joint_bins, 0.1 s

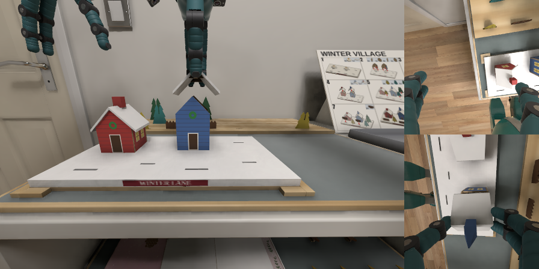R joints 134 31 -75 86 112 -96 74, 425 78 154, -11 -3 -99, 97 22 -11, 55, tips 0 -36 145, 12 36 146, -12 36 146. L joints 129 98 -72 114 -65 104 -41, 423 321 211, 0 0 -100, 0 -100 0, 126, tips 0 75 145, 12 -74 147, -12 -74 147. Torso joints 356. Base. Head 11 17. Camera 183 19 122, 94 19 -29, 20 -98 0

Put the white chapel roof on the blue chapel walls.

126 127 127 130 126 130 129 80 128 128 128 128 128 128 128 128 128 128 128 128 128 128 128 128 255 128 128 128 128 128 128 128 128 128 128 128 128 128 128 128
